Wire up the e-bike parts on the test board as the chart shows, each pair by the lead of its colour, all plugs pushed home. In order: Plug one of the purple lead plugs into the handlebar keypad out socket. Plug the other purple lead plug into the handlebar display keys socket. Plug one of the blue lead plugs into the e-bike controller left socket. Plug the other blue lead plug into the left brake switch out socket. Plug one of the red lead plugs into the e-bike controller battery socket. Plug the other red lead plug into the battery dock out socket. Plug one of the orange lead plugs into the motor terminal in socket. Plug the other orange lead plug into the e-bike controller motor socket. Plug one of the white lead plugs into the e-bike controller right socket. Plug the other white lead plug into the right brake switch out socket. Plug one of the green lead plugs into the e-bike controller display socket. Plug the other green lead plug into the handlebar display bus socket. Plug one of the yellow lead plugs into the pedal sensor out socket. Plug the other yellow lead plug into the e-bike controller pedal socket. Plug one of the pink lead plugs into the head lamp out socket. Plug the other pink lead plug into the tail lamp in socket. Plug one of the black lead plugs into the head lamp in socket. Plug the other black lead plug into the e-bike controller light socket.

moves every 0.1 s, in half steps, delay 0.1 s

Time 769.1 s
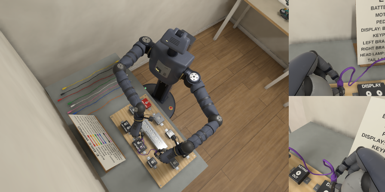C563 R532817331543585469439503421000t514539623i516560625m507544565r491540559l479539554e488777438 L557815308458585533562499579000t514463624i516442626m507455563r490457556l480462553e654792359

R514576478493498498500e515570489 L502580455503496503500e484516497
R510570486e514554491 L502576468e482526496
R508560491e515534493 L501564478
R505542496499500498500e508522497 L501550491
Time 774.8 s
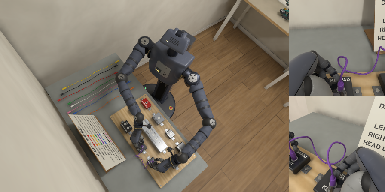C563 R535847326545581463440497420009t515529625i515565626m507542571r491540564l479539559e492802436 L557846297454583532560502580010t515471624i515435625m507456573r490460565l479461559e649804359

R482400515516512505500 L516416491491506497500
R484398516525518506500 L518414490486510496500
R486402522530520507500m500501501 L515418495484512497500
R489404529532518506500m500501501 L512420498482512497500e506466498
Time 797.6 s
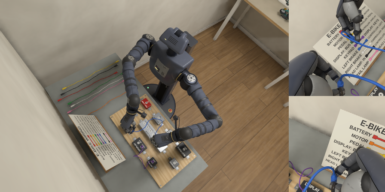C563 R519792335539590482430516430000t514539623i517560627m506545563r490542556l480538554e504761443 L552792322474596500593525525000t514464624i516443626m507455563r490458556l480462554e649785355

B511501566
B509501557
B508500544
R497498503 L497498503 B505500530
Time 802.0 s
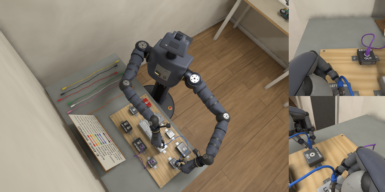C563 R573837326555583489478502403000t514539623i517560627m506545563r490542556l480538554e500792417 L597840296457583536560496580000t514464624i516443626m507455563r490458556l480462554e671795367

hold
R501510502494500500500 L500508500496502501500
R503520501490500501500e495528504 L501518502493502504500
R503526501490500501500e494532506 L501522504493500504500
R503522501492500501500e496528506 L503520501495500504500
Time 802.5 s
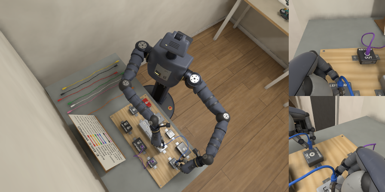C563 R574840326555583486478499403000t514539623i517560627m506545563r490542556l480538554e500795417 L597842296456583535561499580000t514464624i516443626m507455563r490458556l480462554e671796367

R501520502e501524502 L500518500
R501516502 L500514500
R500512500 L498512501
R500510500 L500510500
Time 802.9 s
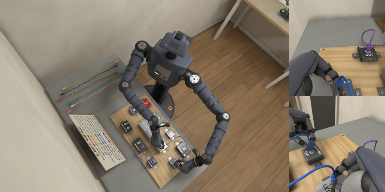C563 R574844326554582483478495403000t514539623i517560627m506545563r490542556l480538554e499800418 L597845296455583533561501580000t514464624i516443626m507455563r490458556l480462554e672797368

hold
hold
hold
R500512500 L500512500
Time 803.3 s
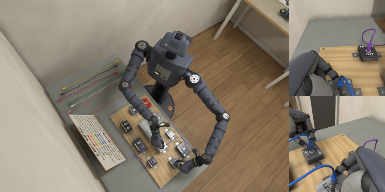C563 R574844326555582483478495403000t514539623i517560627m506545563r490542556l480538554e500800418 L597846296454583533560502580000t515465624i516443626m507455563r490458556l480462554e672797368

R500518500 L500518500
R499524498 L500522500
R499522498e503520503 L500524500
R499526498e505526503 L500526500
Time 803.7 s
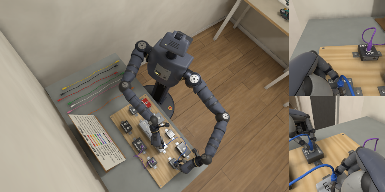C563 R574846326555582483478494403000t514539623i517560627m506545563r490542556l480538554e500802418 L597847296454583533560502580000t515465624i516443626m507455563r490458556l480462554e671798368

R499528498e505526503 L500530500
R499530498e505522503 L500532500
R501526496 L500530500
hold
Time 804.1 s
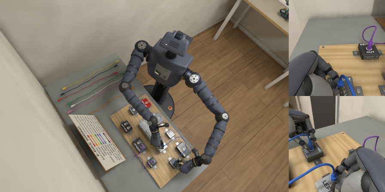C563 R574847326555582482478494403000t515540623i517561627m506545563r490542556l480538554e500805419 L597849296454583532560503580000t516465624i516444626m507455563r490458556l480462554e671799368

L500524500
R501516496 L500518500
R501508496 L500510500
R501502496 L500504500
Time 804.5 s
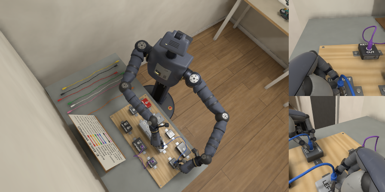C563 R574847326555582482478494403000t515540623i517561627m506545563r490542556l480538554e500806419 L597849296454583532560503580000t516464624i516443626m507455563r490458556l480462554e671799368

R499498496 L500500500
R499498498l499500500 L500500500
Ri502478492 L500500500
Ri503479492
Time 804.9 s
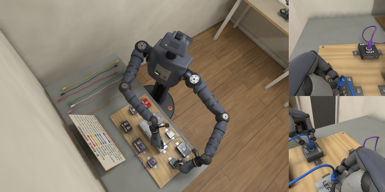C563 R574847326555582483478495403000t514540623i517561627m506545563r490542556l479538554e500805419 L597848296455583533560502580000t515465624i516443626m507455563r490458556l480462554e671798368

Ri503480493
Rt504518492i502484495 Lt503480492i504522490l500501500
Rt501506498i499494498 Lt501493498i501508498l499500500
Rt499499500i497500500 Lt500501500i500499500l500499500
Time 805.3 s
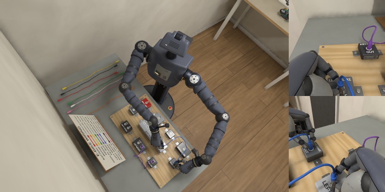C563 R574847326554582483478495403000t514540623i518561627m506545563r490542556l478538554e500805419 L597848296455583533560501580000t515465624i516443626m507455563r490458556l480462554e671798368

Rt500497500i499502499 Lt500502500i499498500l501499500
Rt500497500i498503499 Lt500503500i500497500l501500500
Rt500496500i499504499 Lt500504500i499496500
Rt501492501i499505500m500498503r500500503l500500503 Lt500506500i499494499m500501505r500501504l500500502
